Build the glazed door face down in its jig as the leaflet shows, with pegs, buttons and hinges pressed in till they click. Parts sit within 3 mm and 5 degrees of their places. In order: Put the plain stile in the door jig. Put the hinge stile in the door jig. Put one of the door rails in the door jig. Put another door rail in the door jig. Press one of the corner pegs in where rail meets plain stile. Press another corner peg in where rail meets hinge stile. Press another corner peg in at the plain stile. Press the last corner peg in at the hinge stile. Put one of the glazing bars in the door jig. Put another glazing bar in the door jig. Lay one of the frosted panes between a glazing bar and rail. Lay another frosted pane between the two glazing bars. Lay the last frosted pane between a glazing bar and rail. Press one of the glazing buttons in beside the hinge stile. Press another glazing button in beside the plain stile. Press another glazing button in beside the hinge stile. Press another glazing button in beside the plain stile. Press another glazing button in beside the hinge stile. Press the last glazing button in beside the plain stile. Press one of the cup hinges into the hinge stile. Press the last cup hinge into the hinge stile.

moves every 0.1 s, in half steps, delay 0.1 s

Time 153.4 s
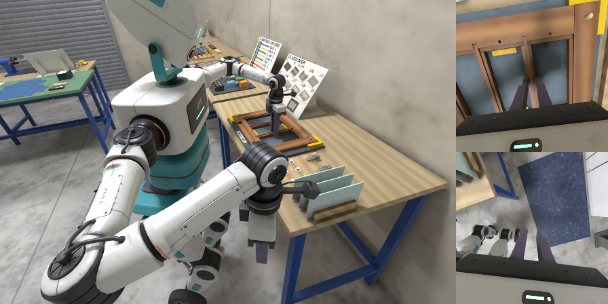C535 R510625324500600500483500401024e446576291 L548655503500600499528499404021e493580555

hold
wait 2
L499500498500500500514
L499500498500500500511
hold
hold
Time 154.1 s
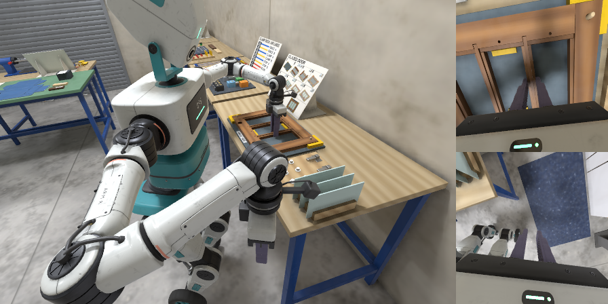C535 R510625324500600500483500401024e445576291 L548655503500600500528500404033e494580554

hold
hold
R505500509500498500500 L501492502
R514500522500496500500 L501474502
R530500543500492500500 L496446500500508500500
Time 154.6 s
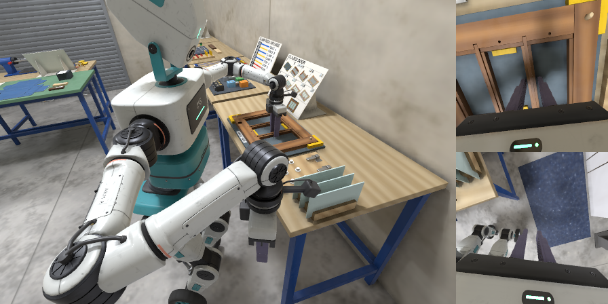C535 R511625325500600500484500401024e446576291 L548654503500600500528500404032e494580554

R546500568500488500500 L487418500500522500500
R557500587500486500500 L479404503500538500500
R564502597500484500500 L471402505500552500500
R567502602500482500500 L471418505501550502500
R569502606500482500500e601482556 L477442504499536503500
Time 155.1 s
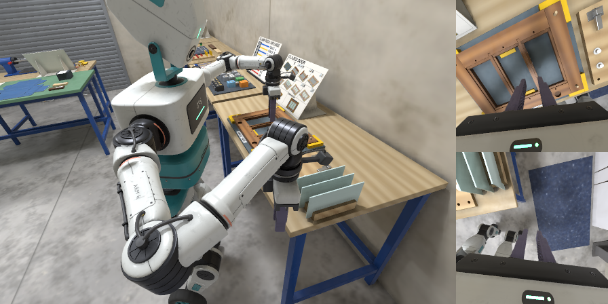C535 R527625350499600500499500400024e475578300 L542629504501600500493500400032e490575557

R569500606501482497500e593472566 L487468500499522503500e496492500
R570500603501482497500e588482573 Le501494497
R570502603501482497500 L500498500
R570500603501482497500 L502500499500500500500
R567500602501482497500
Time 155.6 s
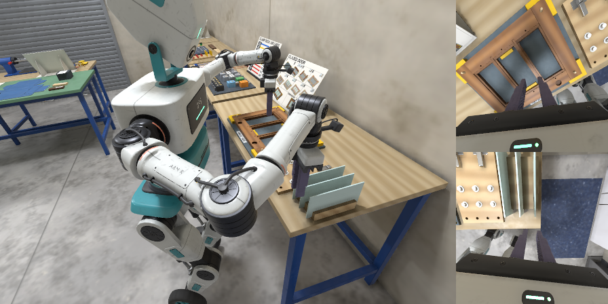C535 R544625375499600500514500401024e495573317 L541625504500600500483500401032e490573557

R565500599501482497500
R557510583501484497500 L500500500
R544524560501488497500
R526540536
R512554514
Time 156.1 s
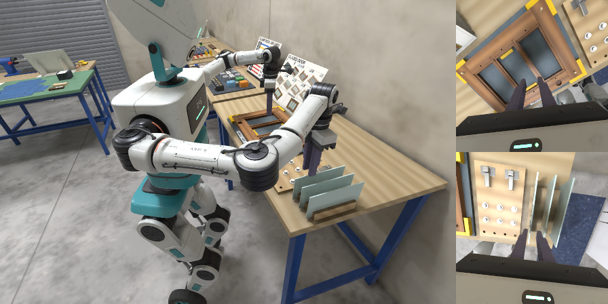C535 R559630398499600499528500404024e510574343 L541625504500600500483500401032e490573557

R503552501
R501532497
R502514499
hold
hold
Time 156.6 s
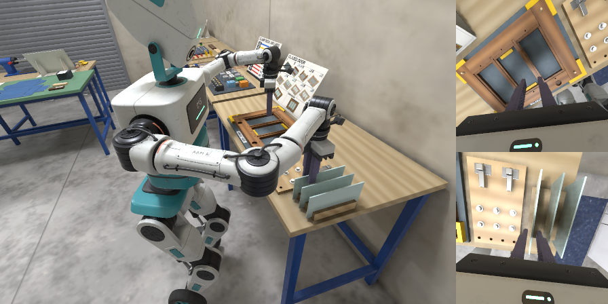C535 R560638398500600500527500404024e510578342 L541625504500600500483500401032e490573557

hold
hold
hold
R501500497
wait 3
R500498500500498500476 L500500500500500500540
L500500500500500500540
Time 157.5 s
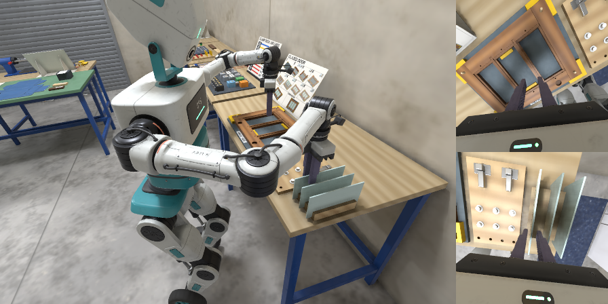C535 R560638398500600500528500404024e510578342 L541625504500600500483500401032e490573557

R500500500 L500500500500500500540
L500500500500500500540
L500500500500500500540
L500500500500500500538
hold
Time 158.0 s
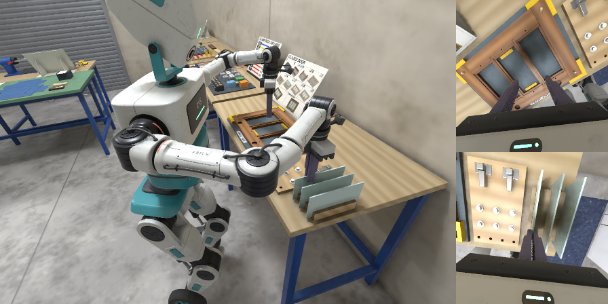C535 R560638398500600500528500404003e510578342 L541625504500600500483500401072e490573557

hold
hold
hold
R499492498 L503500496496498500500
R499474498 L507500487488492502500
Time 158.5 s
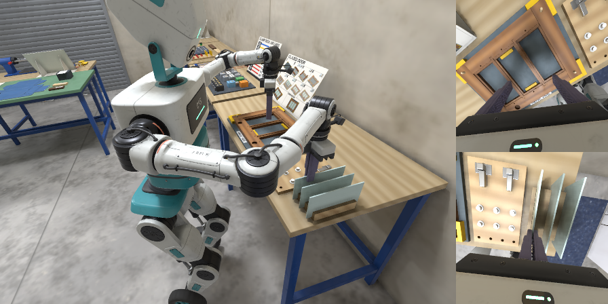C535 R560638398500600500528500404003e510577342 L541625504500600500483500401110e490574557

R502450504500502500500 L512502475477486504500
R503434510501502502500 L519504467467482502500
R503440530508500502500 L522504461460478501500
R504464562518498504500 L525502459457476501500
R507486592526500506500 L527500458458476498500
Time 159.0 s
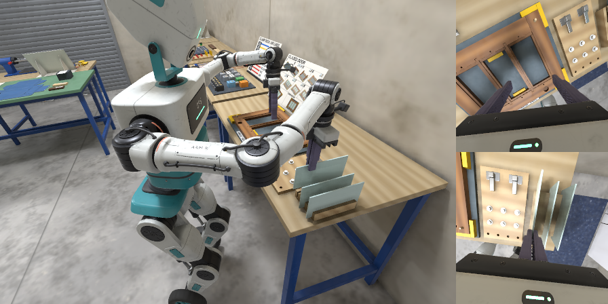C535 R560625401499600503528503404003e511572345 L544626497499597476497476403110e487574558

R509498621534500509500 L527500458460476497500
R503502635540500510500 L528500460459476495500
R492502639541500512500 L529498461458476493500
R476500636542500511500 L526496468464478492500
R464500634542500509500 L519496476473484492500
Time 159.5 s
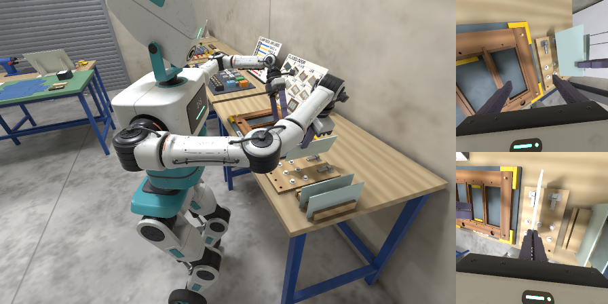C535 R561624433489593534526536410003e514577360 L552625485511580441516440422110e479576561

R454498625542502509500 L510498485483490493500
R450498614537502509500
R457498592532500508500 L502500499
R469498565522500506500
R481498536514500504500
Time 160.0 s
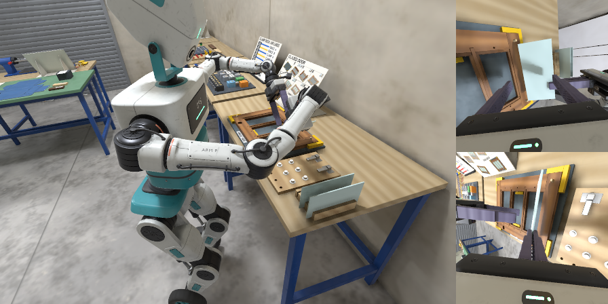C535 R548624467481574565520568429003e513590368 L555625482520571432520429432110e475575562

R492498514
hold
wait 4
R500500500
hold
hold
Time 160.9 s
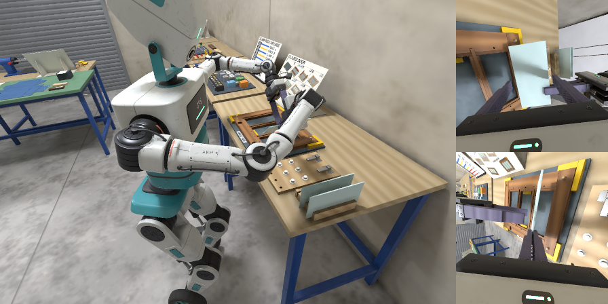C535 R547624470480571568520571432003e512592368 L555625482520571432520429432110e475575562

L502508492
L505516484
L506520481
L505518484
L503510489
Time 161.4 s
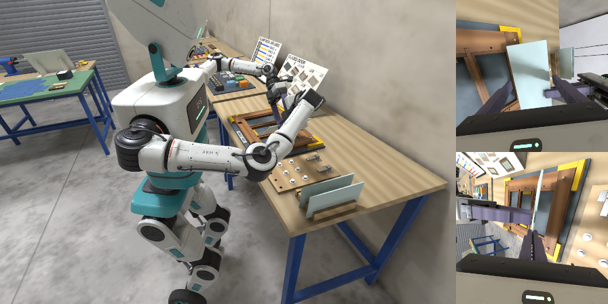C535 R547624470480571568520571432003e512592368 L556629478520571432520429432110e478576561

hold
hold
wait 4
L503500501
hold
L500500500
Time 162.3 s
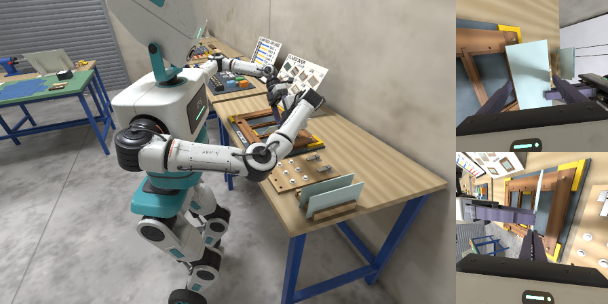C535 R547624470480571568520571432003e512592368 L557629478520571432520429432110e478577561

hold
L500500500500500500460
L500500500500500500460
L500500500500500500460
hold
L500500500500500500460
L500500500500500500490
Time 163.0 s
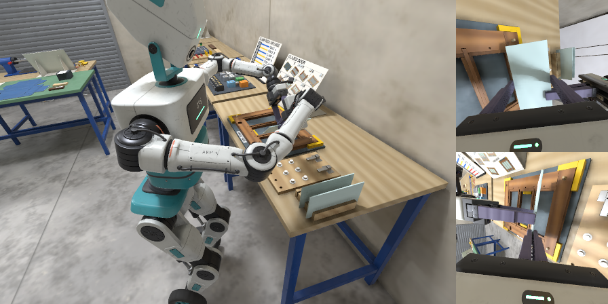C535 R547624470480571568520571432003e512592368 L557629478520571432520429432099e478577561

L500500500500500500490
L500500500500500500490
hold
hold
hold
hold
hold
R500500500500500500521
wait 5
R501492493
R505480479
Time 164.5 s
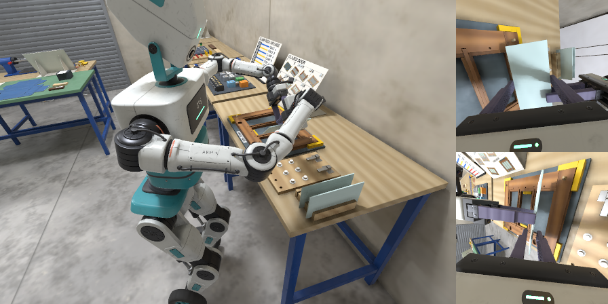C535 R547624470480571568520571432024e512592368 L557629478520571432520429432099e478577561

R511468458497500499500 L498502501505500502500
R516462434492500498500 L497510506514500504500
R522474406484500495500 L495518512524500507500
R523498380470500491500 L493524517535500510500
R525516366462498489500 L494528522542500514500
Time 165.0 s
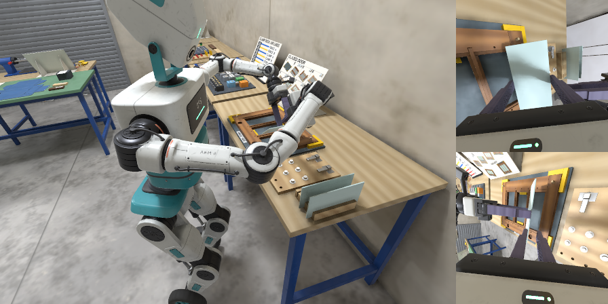C535 R551616452483577561522563426024e513584356 L556632480517580443522440423099e483577560

R526522363458498491500 L494530526546500514500
R526524360458500489500 L492530527546500514500e557496476
R525522359458500489500 L490528528546500514500e559492470
R525520359458500489500 L492528527545500512500
R526518360458500489500 L493534524541500512500
